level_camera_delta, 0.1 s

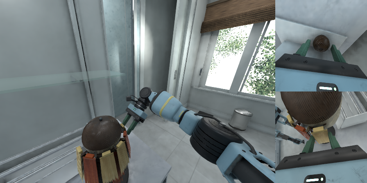R -62 337 372, -56 70 -44, -62 0 79, 46. L -682 558 209, 19 97 17, -68 1 73, 70. Base. Camera 601, 0 34 94, 100 0 0

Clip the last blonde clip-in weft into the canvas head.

R500499501499500499488 L501503501 B500500500
